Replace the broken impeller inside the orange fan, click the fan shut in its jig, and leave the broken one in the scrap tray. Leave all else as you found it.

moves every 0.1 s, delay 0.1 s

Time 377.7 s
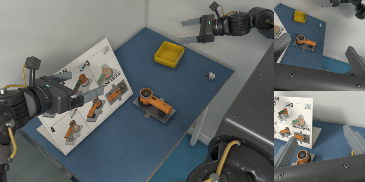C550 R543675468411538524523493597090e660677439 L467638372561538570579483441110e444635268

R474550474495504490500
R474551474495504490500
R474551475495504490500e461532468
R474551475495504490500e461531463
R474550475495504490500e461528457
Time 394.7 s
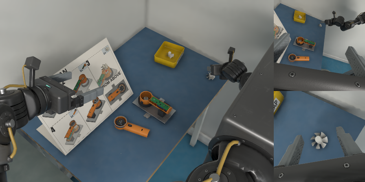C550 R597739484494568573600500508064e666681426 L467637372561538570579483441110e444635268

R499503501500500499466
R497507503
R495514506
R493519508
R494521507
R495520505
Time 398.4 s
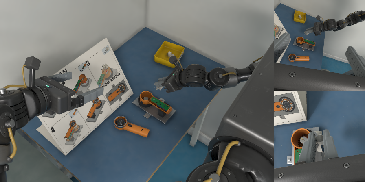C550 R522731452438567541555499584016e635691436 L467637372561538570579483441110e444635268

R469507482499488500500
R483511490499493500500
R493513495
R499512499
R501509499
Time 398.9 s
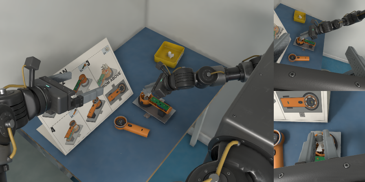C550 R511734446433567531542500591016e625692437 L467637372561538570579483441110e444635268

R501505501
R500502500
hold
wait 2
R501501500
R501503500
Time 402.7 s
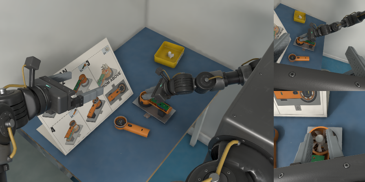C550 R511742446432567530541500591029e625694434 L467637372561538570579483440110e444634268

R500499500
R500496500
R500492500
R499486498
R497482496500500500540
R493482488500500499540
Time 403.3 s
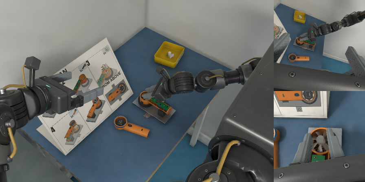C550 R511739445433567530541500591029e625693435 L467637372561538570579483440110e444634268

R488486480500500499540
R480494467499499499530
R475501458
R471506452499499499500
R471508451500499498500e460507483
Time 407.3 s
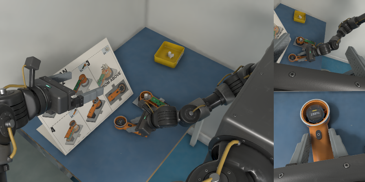C550 R494753411434571527538500593036e601699422 L467637372561538570579483441110e444634268

R501466501e501498507
R505459505500502500500
R510459510500503501500e499489524
R519466520500506501500e501485532
R528476530501509500500
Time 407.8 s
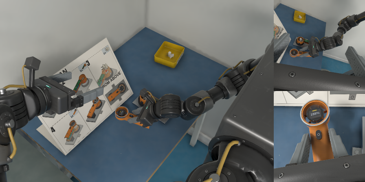C550 R497736413435570528540501592036e601697428 L467637372561538570579483440110e444634268

R537488539500512499500
R542495543500514500500
R542500543501514500500
R537502538501512500500
R527506529501509500500
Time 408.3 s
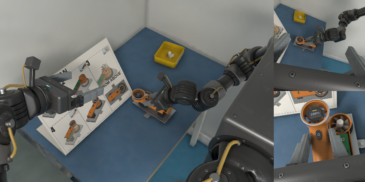C550 R515732431441570540557501582036e609690441 L468637372561538570579483440110e444634268

R518510521500507500500
R509513511
R504514504
R501512500
R501509499
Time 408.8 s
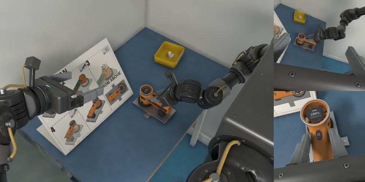C550 R521736438445570545563500578036e616689443 L467637372561538570579483441110e444634268

hold
hold
hold
R500500501
R500502501
R500504501
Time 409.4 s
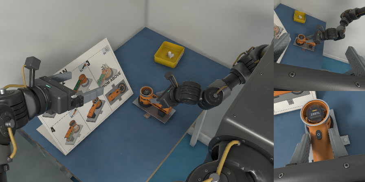C550 R521738438444570545563500578036e617689443 L467637372561538570579483441110e444634268

R500505500
R500506500
R500506499
R500506499
R500506500
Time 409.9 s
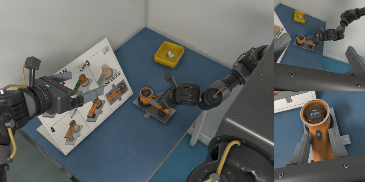C550 R521741438444570545563501578036e617690442 L467637372561538570579483441110e444634268

R500508500
R500511500500500499500
R500513500
R500515500
R499501501499500499500
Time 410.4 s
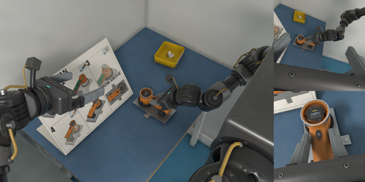C550 R521741438443569546563500578036e617690442 L468637371561538570579484440110e444634268

hold
hold
hold
hold
hold
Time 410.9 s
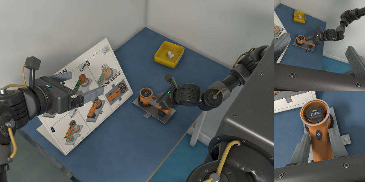C550 R521741438444570545563501578036e617690442 L467637372561538570579483440110e444635268

R500500501500500499500
R500499500
hold
hold
hold
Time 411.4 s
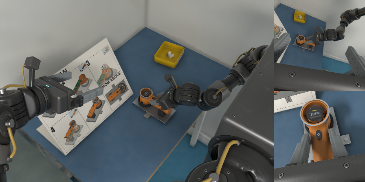C550 R521741438445570545563500578036e617690442 L467638372561538570579483441110e444634268

R500499500500500500516
hold
hold
hold
R500498500500500500533
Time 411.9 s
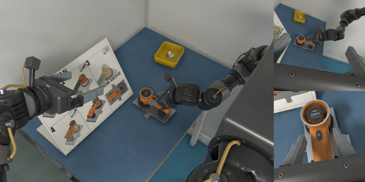C550 R521741438445570545563500578052e617690442 L467637372561538570579483441110e444634268

R500495500
R501488502
R501480504
R502471508
R504463513
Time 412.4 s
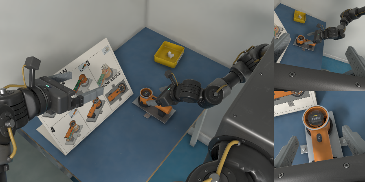C550 R521735439445570545563500578085e616689444 L467637372561538570579483440110e444634268

R505461518501500500500
R505464520
R504472517
R504480513
R502489507
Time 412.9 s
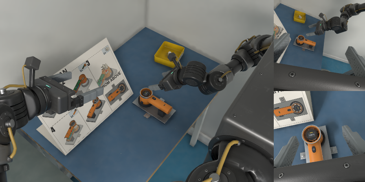C550 R523719447445570545563500578085e617682452 L467637372561538570579483440110e444634268

R501495504
hold
hold
hold
hold
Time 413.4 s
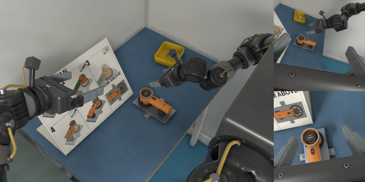C550 R524717448445570545563500578085e619681453 L467637372561538570579483441110e444634268

hold
hold
hold
hold
hold
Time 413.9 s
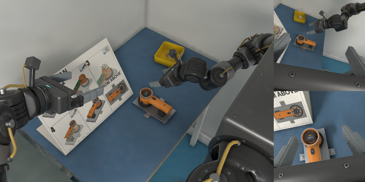C550 R524717448445570545563500578085e619681453 L467637372561538570579483441110e444634268

done
